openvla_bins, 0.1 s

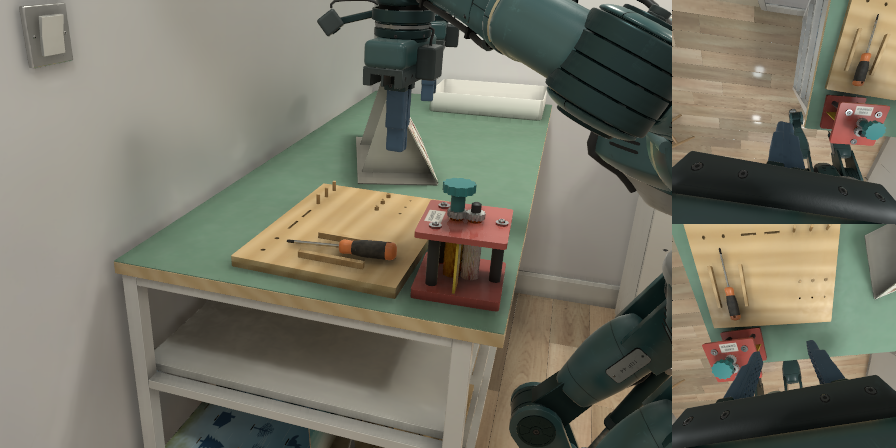R 165 -238 1153, -1 92 39, 21 -38 90, 62. L 73 -100 777, -2 92 40, 44 -35 83, 0. Base. Camera 1310, 1 -92 -39

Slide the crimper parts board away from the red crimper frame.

127 122 135 128 127 128 143 129 126 133 128 115 123 0 128 128 128
